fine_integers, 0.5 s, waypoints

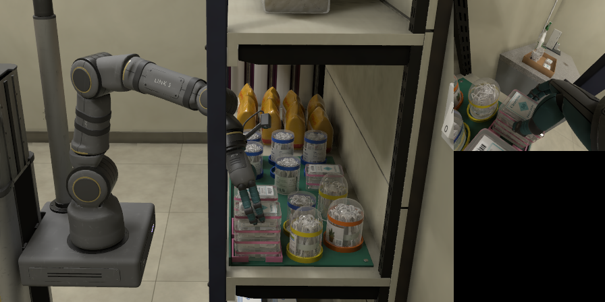R 439 -288 95, 35 0 -94, 1 -100 0, 49, tips 13 8 104, 17 70 105, 3 71 105. Base. Camera 399 -1247 631, -2 92 -40, 100 2 0
43895,-28845,9501,30907,233,5556,4927,1250,846,10430,1731,7009,10497,305,7059,10500,0,0,0

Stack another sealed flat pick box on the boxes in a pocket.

43941,-28913,8837,30905,230,5564,5210,1253,738,10433,1741,7218,10512,297,7262,10523,4,-4,-1
